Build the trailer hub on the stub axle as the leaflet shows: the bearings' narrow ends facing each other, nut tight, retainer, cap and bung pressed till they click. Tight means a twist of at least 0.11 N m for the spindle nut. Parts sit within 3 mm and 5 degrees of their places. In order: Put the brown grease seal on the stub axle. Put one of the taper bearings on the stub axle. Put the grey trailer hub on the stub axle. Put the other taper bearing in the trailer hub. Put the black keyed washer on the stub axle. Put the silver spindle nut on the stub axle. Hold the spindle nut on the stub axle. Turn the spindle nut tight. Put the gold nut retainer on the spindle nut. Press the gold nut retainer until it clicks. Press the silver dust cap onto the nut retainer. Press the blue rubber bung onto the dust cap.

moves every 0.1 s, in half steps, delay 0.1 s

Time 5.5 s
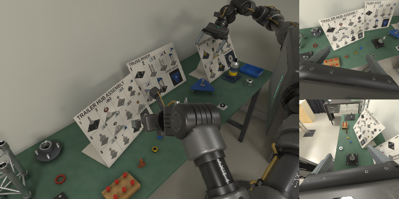C538 R567621507443556440422485561110e665604562 L494627382465564569593513535110e535604280

hold
R500494500 L500496500
R500482500e500482500 L500482500e500482500
R500466500e500464500 L500466500e500464500
R500452500e500450500 L500450500e500450500
R501442499e497448500 L501442499e497448503
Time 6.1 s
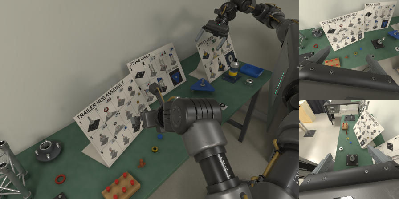C538 R567616507443556440422485561110e665601562 L494622382465564568593512535110e535601281

R501438499e497446500 L501438499e497448503
R500444500e500448500 L500444500e499448501
R500456500e500456500 L500456500e500456500
R500462500e500462500 L500462500e500460500
R500462500e500462500 L501464501e500462500
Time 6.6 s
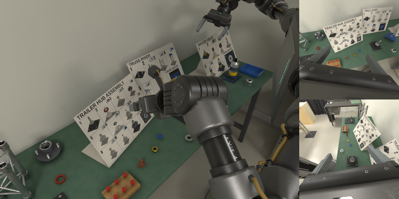C538 R567603507443556440422485561110e665588562 L494609382465564569593512535110e535588281

R500470500e503464500 L500470500e503464500
Re504476499 Le503476497
L500496500
hold
hold
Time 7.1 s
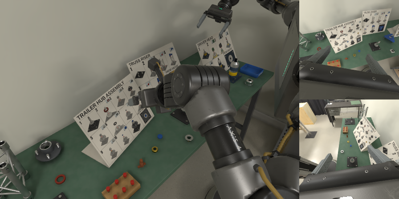C538 R567599507443556440422485561110e665581562 L494604382465564568593512535110e535582280

hold
hold
B503500498
B512500493
B524500486
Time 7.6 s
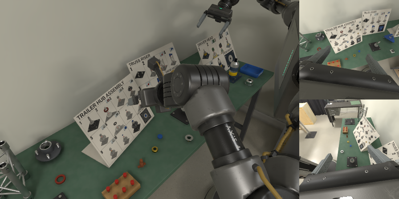C538 R567598507442556440422485561110e665581562 L494604383466564569593513535110e534582281

B535499479
R489506509 L487506510 B545499472
B554498468
R497502506 B560498465
B563498462
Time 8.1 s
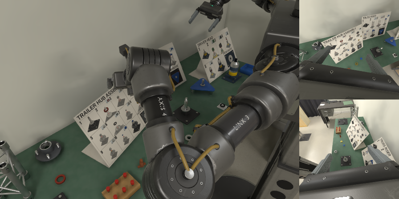C538 R557598525437556446428485568110e661581569 L472604408472564572596512526110e507582300

B565498461
B565498461
B563498462
B558498465
B550498470
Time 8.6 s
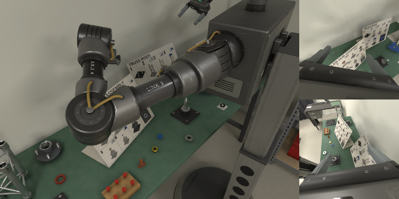C538 R545599553430556455439485578110e655581582 L444604450483564575599512512110e463582338

B542499475
B531499483
R505496491 L506496489 B520499489
L506496489
hold
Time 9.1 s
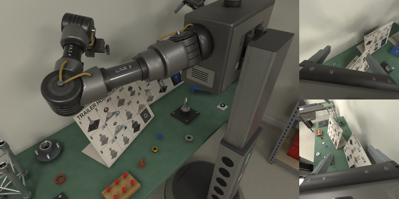C538 R541599568427556461445486582110e652581589 L432604473489564576599512504110e441582362

hold
R504498497
hold
hold
hold
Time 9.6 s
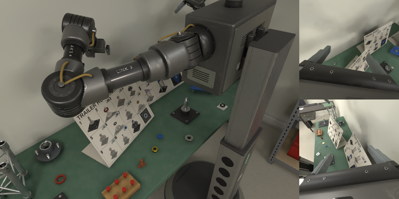C538 R542598567427556461445485582110e652581590 L433604471488564576599513505110e441582362

hold
hold
hold
hold
B500500500 E502500
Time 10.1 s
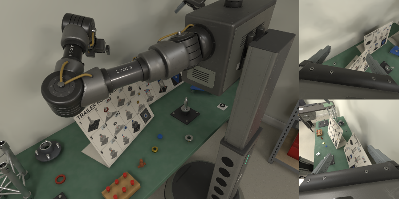C538 R542598567427556461445485582110e652581590 L433604471488564576599513505110e441582362

E518498
E547495
E581491
E609487
E622486
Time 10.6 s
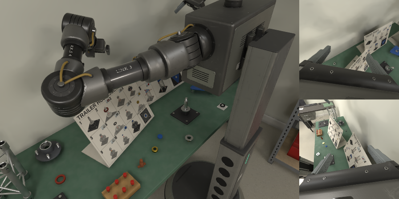C538 R542598567427556461445485582110e652581589 L433604471488564576599512505110e441582362

E618486
E598489
E565492
hold
hold
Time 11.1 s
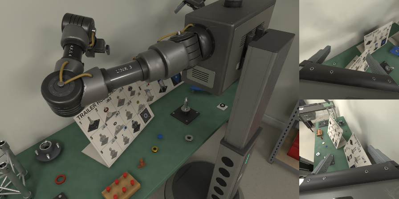C538 R542599567427556461445485582110e652581590 L433604472488564576599512505110e441582362

hold
hold
hold
hold
R501514508499508498500 L482508491499492498500
R500532519497518499500 L462516481499484496500
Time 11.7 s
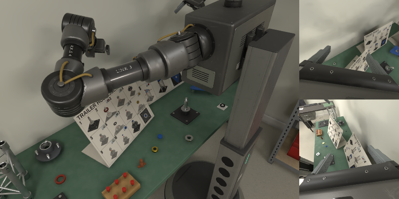C538 R542599567427556461445485582110e652581590 L433604471488564576599512505110e441582362

R502552531497528497500 L437524468497474492500
R502564539497536497500 L424528460499468490500
R502572546496540495500 L414534455499462490500
R502574546496542495500 L410538452497460491500
R503574547496542495500 L410538452497460491500
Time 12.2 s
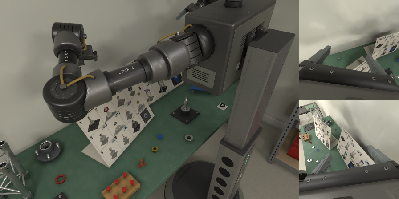C538 R542613576420557480469489594110e658583586 L416611463475567570595505529110e444581357

R503574547496542495500 L414538450498462488500
R504574549494544496500 L419540445499460490500
R506572549494544496500 L426542440497460491500
R506568551496544495500 L432546434497460491500
R507562554496542495500 L435546431496460489500
